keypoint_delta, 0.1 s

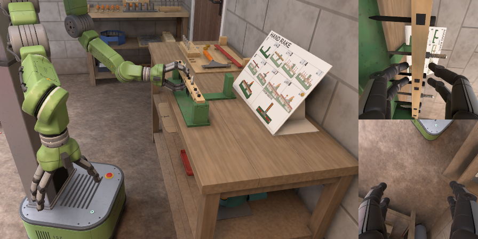R -266 552 527, 0 100 0, 76 0 66, 126, tips 18 -74 147, 18 74 147, -18 74 147, -18 -74 147. L 47 504 1126, 100 6 -1, 6 -100 4, 40, tips 19 28 146, 18 -28 146, -18 -28 147, -18 28 146. Base. Camera 1399, 2 54 84, 100 -4 0

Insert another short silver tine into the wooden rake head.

R500500500500500500500500500i500500500m500500500 L499500499501495501501504500t500500500i500499500m500499500r500501501 B500500500
